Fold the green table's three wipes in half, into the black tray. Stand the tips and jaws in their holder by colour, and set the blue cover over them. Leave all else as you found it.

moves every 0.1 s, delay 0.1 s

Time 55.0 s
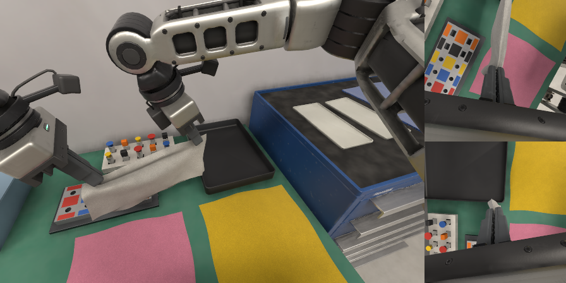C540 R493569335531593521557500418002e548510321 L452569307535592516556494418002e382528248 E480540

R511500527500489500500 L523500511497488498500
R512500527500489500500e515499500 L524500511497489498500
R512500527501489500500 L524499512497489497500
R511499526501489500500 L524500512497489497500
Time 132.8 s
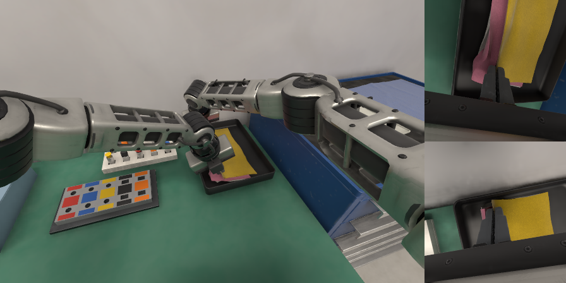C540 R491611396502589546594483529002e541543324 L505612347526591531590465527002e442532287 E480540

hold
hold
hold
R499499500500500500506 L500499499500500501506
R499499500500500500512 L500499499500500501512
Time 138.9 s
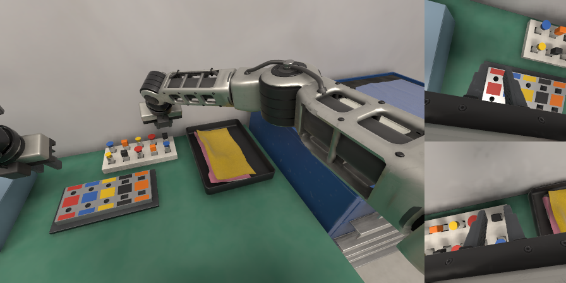C540 R459597385484584552596500529028e530537322 L399590331486587547596500529028e381518242 E480540

R498503500 L487502501
L494501500
hold
hold
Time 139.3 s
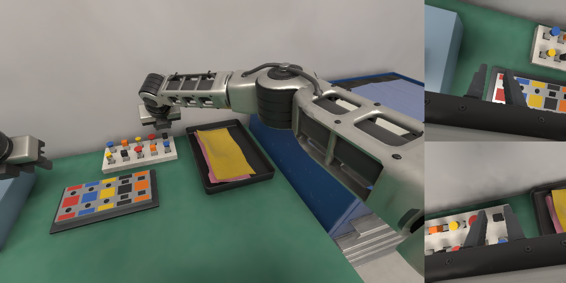C540 R458598385484584552596500529028e529538322 L395590331485587547596500529028e380518241 E480540

R501502500
R500505500
R500510500
R500513500
R500514499
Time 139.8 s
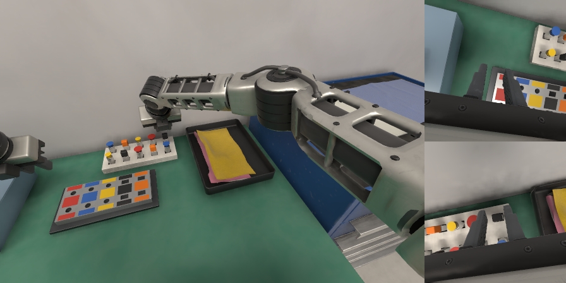C540 R459601385484584552596500529028e528540321 L395590331485587547596500529028e380518241 E480540

R500513499
R500510500
R500507500
hold
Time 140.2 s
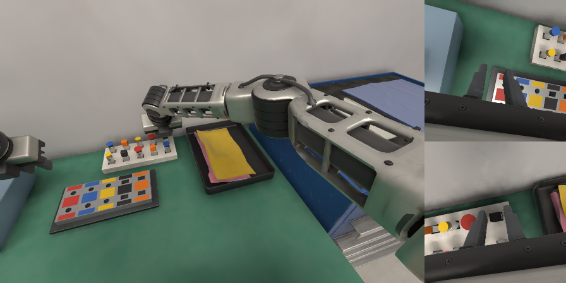C540 R459606384484584552596500529028e528542321 L395590331485587547596500529028e380518241 E480540

R500501500
R500500500500500500472
hold
hold
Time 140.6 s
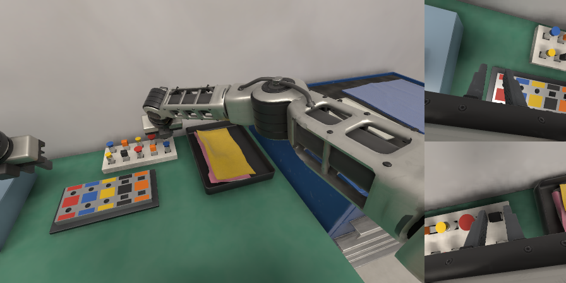C540 R459606384484584552596500529017e528542321 L395590331485587547596500529028e380518241 E480540

hold
hold
hold
R500496500
R500490500
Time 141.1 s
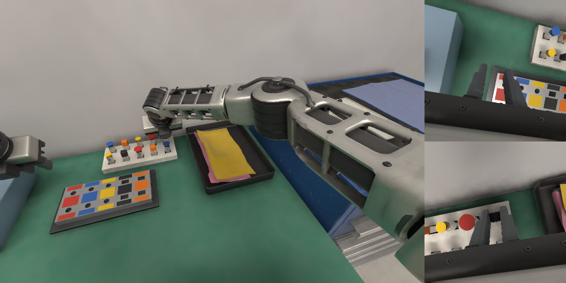C540 R459606384484584552596500529017e528542321 L395590331485587547596500529028e380518241 E480540

R500483500
R500477500
R499473497
R497473493
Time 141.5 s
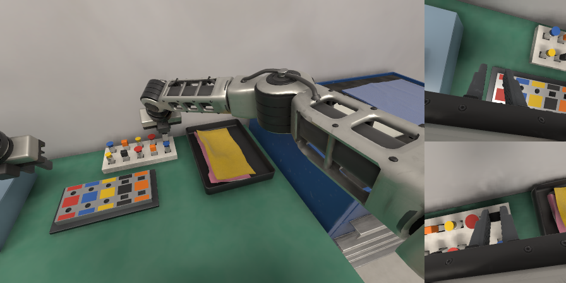C540 R459600384484584552596500529017e529539321 L395590331485587547596500529028e380518241 E480540

R492479485
R489487476
R487494471e498490499
R487498471
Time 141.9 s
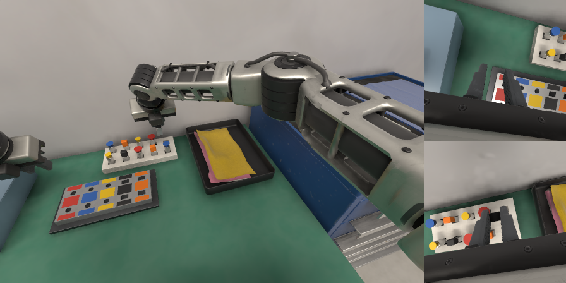C540 R456590378484584552596500529017e530534322 L395590331485587547596500529028e380518241 E480540

R486500469
R485501468
R485500468
R485500468
